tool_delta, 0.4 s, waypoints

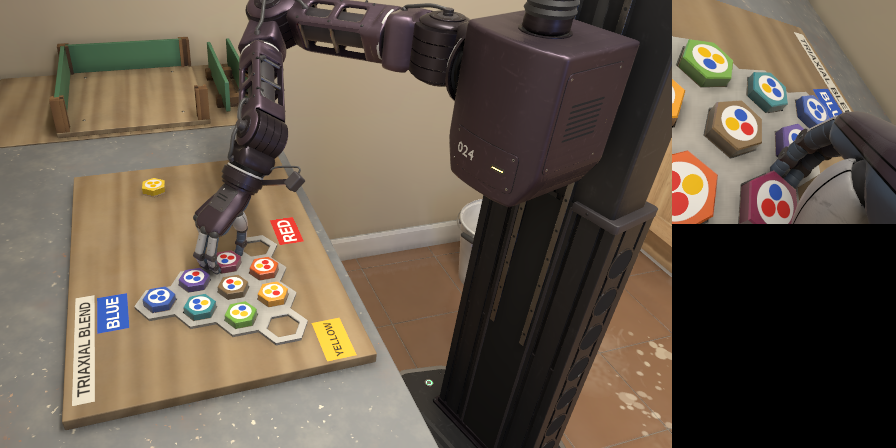R -146 596 746, 0 100 0, -65 0 -76, 39, tips 12 12 104, 20 63 106, 6 63 106, -8 34 48, -18 34 44. Base. Camera 632, 3 57 82, 100 -5 0

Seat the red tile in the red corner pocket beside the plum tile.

R497497486500500499516t500493500i500509500m500510500r500500504l500499504 B500500500
